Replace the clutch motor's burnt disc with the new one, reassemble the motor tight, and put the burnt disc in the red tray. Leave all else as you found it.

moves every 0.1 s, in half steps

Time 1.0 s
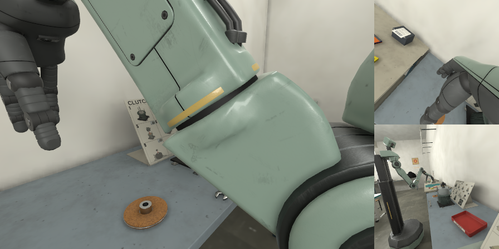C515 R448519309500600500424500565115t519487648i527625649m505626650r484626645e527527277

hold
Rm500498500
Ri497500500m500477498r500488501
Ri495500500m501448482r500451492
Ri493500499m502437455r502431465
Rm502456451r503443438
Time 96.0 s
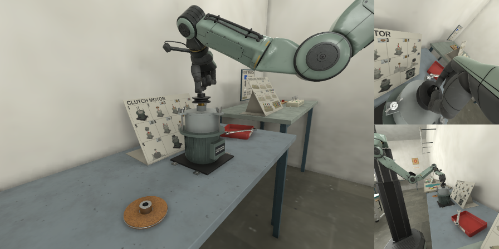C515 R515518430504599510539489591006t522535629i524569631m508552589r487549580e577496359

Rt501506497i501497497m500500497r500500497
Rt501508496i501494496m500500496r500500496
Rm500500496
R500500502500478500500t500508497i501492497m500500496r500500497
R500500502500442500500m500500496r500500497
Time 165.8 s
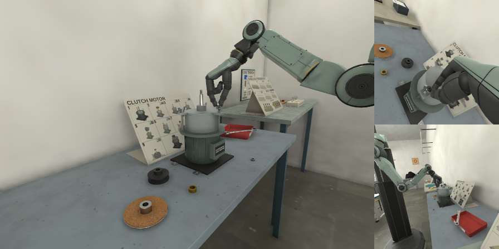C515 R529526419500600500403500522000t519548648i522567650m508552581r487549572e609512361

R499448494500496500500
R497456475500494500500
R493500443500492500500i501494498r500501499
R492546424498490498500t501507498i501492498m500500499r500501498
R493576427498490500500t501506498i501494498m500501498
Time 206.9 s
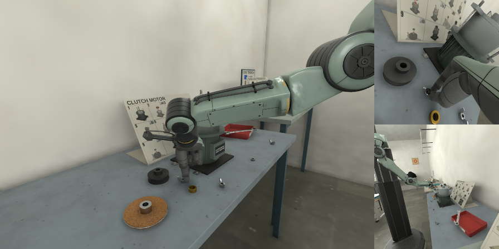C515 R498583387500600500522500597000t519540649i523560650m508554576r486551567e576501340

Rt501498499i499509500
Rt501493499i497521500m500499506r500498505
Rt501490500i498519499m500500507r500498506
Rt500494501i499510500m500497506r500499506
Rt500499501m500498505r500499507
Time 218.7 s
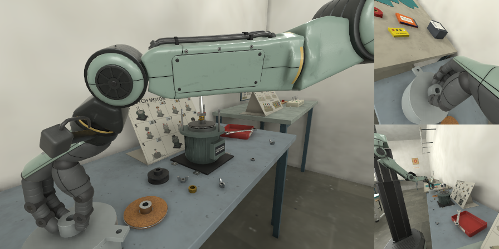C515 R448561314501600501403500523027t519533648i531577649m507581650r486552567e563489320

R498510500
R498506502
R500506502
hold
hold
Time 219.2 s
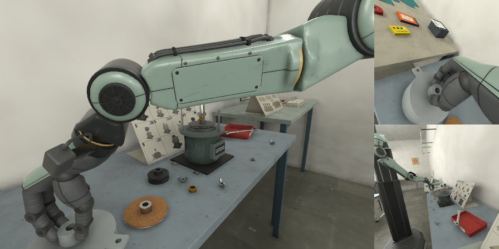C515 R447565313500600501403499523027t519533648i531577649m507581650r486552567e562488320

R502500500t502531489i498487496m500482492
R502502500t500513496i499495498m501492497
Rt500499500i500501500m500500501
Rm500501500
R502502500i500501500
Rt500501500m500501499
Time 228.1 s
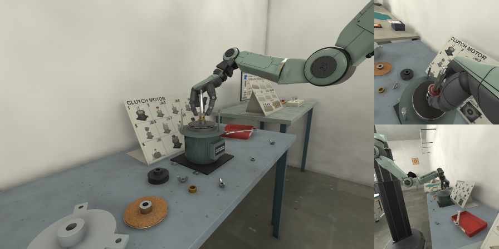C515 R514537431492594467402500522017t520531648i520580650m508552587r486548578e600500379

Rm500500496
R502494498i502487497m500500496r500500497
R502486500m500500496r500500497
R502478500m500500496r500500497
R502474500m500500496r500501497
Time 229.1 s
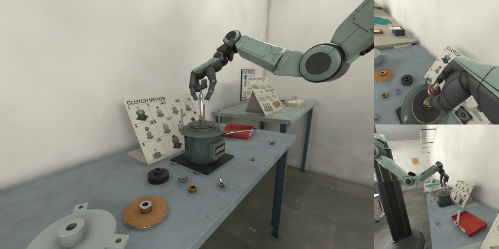C515 R515521431492594468403500522016t520531648i520581650m508553576r486550569e598498382

R500436500498500500500
R499436496m500501499r500501499
R495438489
R482444467
R467456441
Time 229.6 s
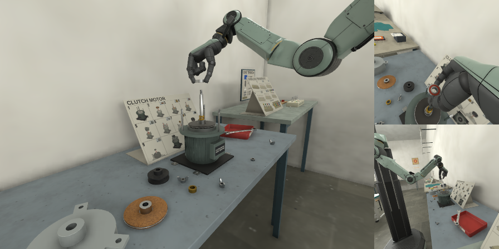C515 R512503426492594467403500523017t520531648i521580650m508554575r486551567e594494385

R454476421
R447498408
R446514404
R448524404
R448530406
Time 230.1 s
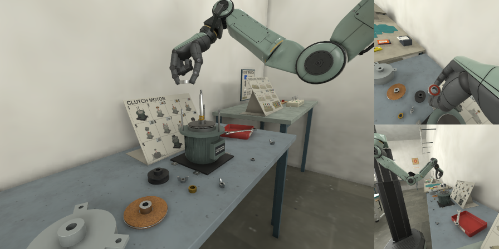C515 R497505400493594467403500522017t520531648i521580650m508554575r486551567e588498372

R447534408
R447538408
R449540409
R451542411
R451542411
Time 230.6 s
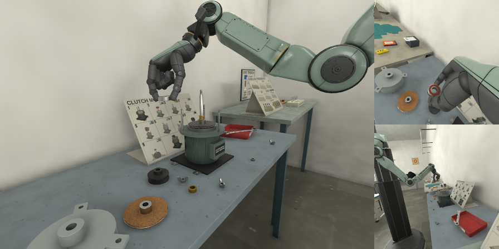C515 R483516375493594467402501522017t520531648i521580650m508554575r486551567e585503358

R451546411
R449548413
R451548415
R451550413
R453552415
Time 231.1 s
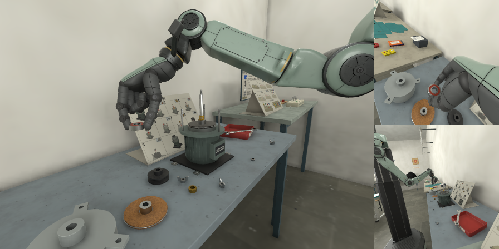C515 R468530351493594467402501522017t520531648i521580650m508554575r486551567e582504346

R453552415
R453554415
R452556419
R452556419
R454558419
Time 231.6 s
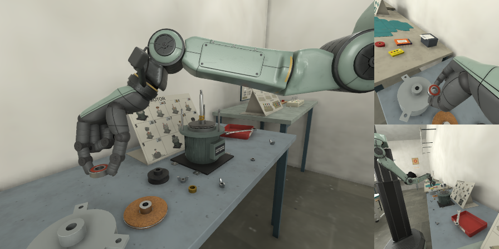C515 R456544330493594467402501522017t520531648i521580650m508554575r486551567e576501336

R459556430
R465552441
R475542458t503511498
R485534476
R493526491
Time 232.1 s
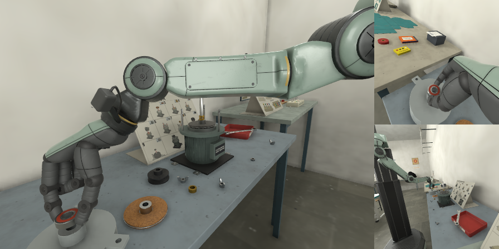C515 R448558315493594467402501522018t521530649i521580650m508554575r486551567e568495330

R498518500
R500514502
R500512502
R500508502
hold
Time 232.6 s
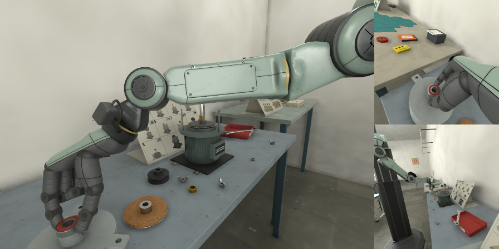C515 R448562315492594467403500522018t521530649i521580650m508554575r486551567e567494330

hold
Rt500510498i501490498
Rt500504499i500496499
R500502500t500499500i501500500
Ri500501500
hold
Rt501499500i500501500
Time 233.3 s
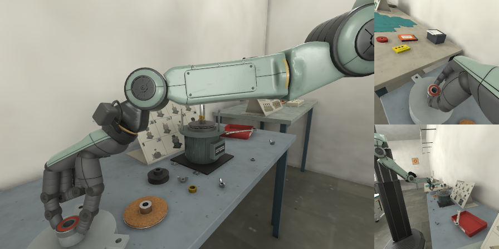C515 R448562315492594467403500522021t521528649i520582650m508554575r486551567e567494330

Rt501498500i500502500
Rt500494500i499507500m500499503r500499502
Rt499494500i499509499m500498508r500499506
Rt498496500i499506500m500498509r500499506
Ri500502500m500500507r500499507
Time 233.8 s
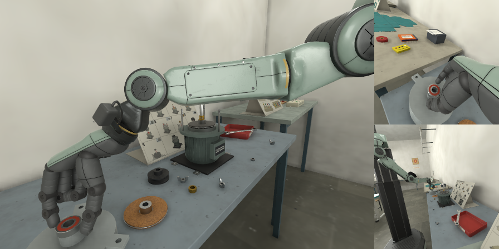C515 R448562315492594467403500522030t520522649i519591650m508552584r486550573e567494330

Rt499500500m500501506r500499506
Rr500499505
Rm500500503r500499503
hold
Rr500500501
R500498500
R500488500
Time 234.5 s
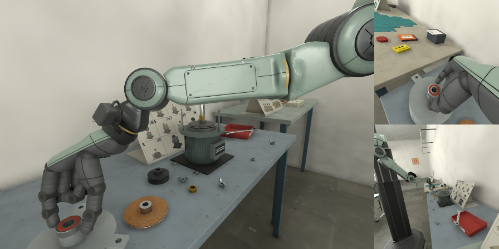C515 R448562315492594467403500522030t520522649i520590650m508552589r487548580e567494330

R502476500
R503466506
R506458517
R509442539
R514428560
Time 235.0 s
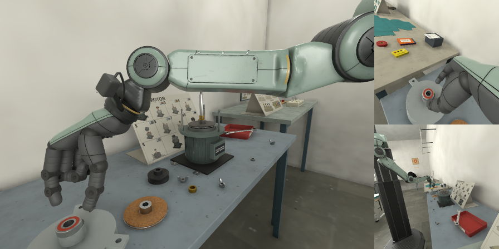C515 R449551319492594467403500523030t520522649i520590650m508552589r487549580e570497332

R520420577
R523418586
R527418590
R528422592
R530424593
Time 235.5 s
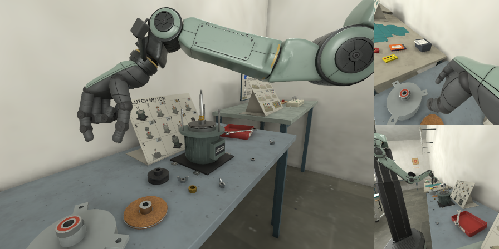C515 R455531340491594467403499523030t520522649i520590650m508552589r487549580e573498342

R532424593
R536426593
R540430594
R544434596
R548434597
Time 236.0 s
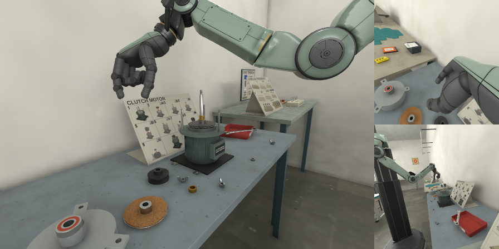C515 R466509369492594467403499523030t520522649i520590650m508552589r487549580e573495355

R552438596
R556444598
R560450599
R564458597
R570468596
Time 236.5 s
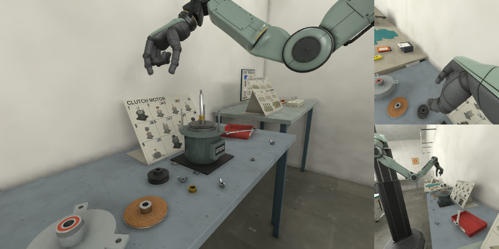C515 R481496392492594467403499523030t520522649i520590650m508552589r487549580e577490371

R574478596
R579498593
R579520589
R574546580
R566570569
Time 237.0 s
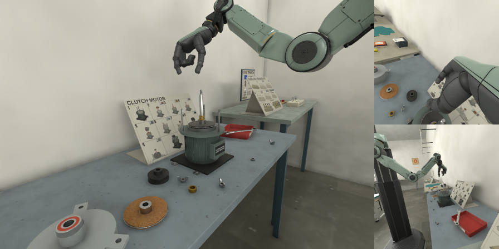C515 R502495418492594467403499522030t520522649i520590650m508552589r487549580e588491383

R552592553
R540606537
R527610524
R516608514
R507590507
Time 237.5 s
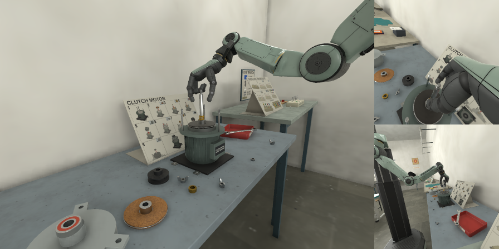C515 R514526430492594466402500522030t520522649i520590650m508552589r487549580e598498381

R503566504
R502546502
R502532500
R500524500
R500518500
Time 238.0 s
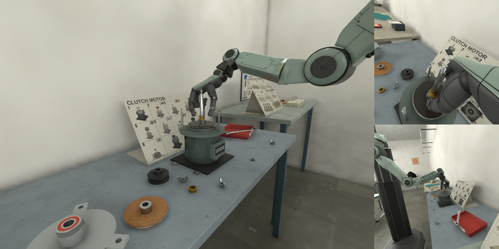C515 R515538431492594466402500522030t520522649i520590650m508552589r487549580e600500379

R500512498
hold
R500500500
hold
Rt500501500i500499500
Rt500505500i500495500
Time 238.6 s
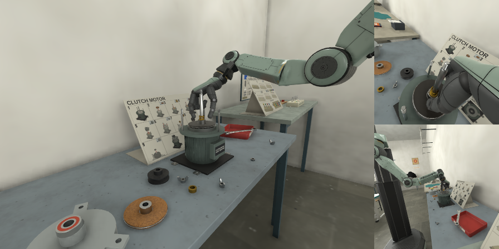C515 R514540431492594467403500522030t520523649i520590650m508552589r487549580e600500379

Rt500505500
Rt500505500i500495500
Rt499504500i500494500
Rt499504500i500494500
Rt500504500i501494500
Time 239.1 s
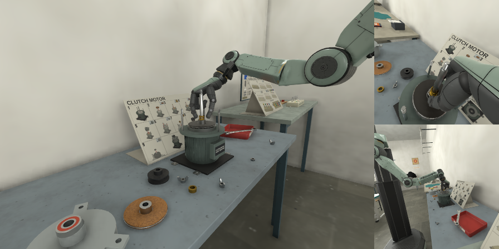C515 R514540431492594467403500522018t519530649i520581650m508552589r487549580e600500379

Rt501505500i501494500
Rt500505500i500494500
Rt500505500i500494500
Rt500505500i501494500
Rt500502499i500496499
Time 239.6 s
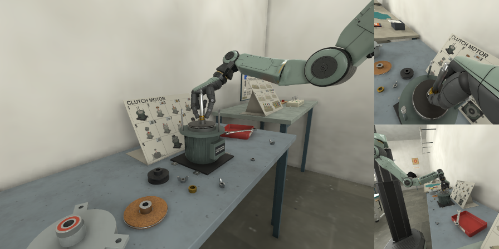C515 R514540431492594467403500522009t519535649i521575651m508552589r487549580e600500379

Rt500506498i501493498m500500498r500500498
Rt501510497i502490496m500499496r500500496
Ri502489496
R500494500m500500496r500500496
R500486500i501490497m500500496r500500497
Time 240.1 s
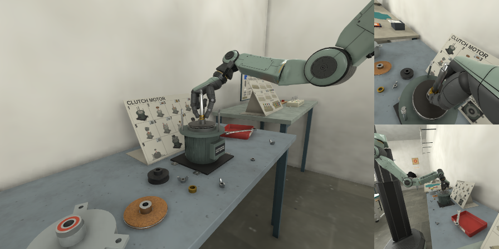C515 R514539431492594467403500522008t519536649i521573650m508552584r487549575e600500379

R500480500m500500496r500500497
R502478500m500500496r500501497
R502468500
R500456500m500500496r500501497
R500446500
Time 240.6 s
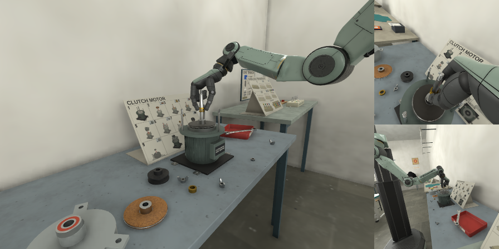C515 R514530431492594467403500522008t520536649i521573650m509552578r486550570e599499380

R502442498m500501497r500501497
R500442498
R500442500
R500440500
R502440500
